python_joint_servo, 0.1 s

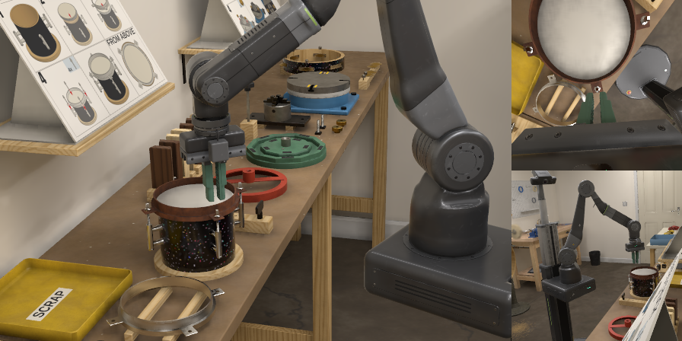R joints -48 28 96 0 56 79, 395 277 1022, 0 -1 -100, -51 -86 1, 10. Torso joints 509. Base. Camera -594 1350 1618, 60 -72 -36, -78 -63 -3
arm.servo_j([-0.841, 0.497, 1.676, -0.005, 0.972, 1.376])
arm.gripper.move(0.010)
torso.move(0.509)
base.move(0.000, 0.000, 0.000)

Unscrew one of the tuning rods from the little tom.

arm.servo_j([-0.840, 0.505, 1.685, -0.004, 0.955, 1.371])
